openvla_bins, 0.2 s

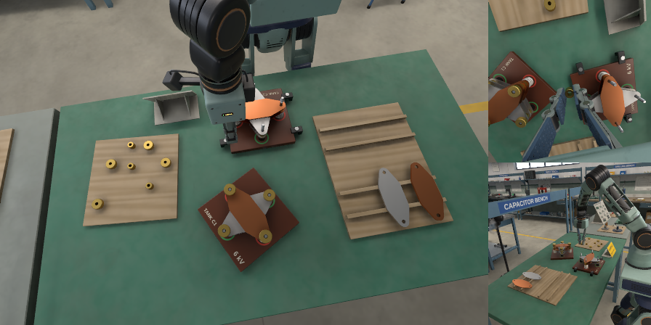R -31 -70 509, 2 33 94, -16 -93 33, 17. Base. Camera 602, -3 -33 -94

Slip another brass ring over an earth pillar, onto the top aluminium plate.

159 111 134 128 128 128 0 128 128 128
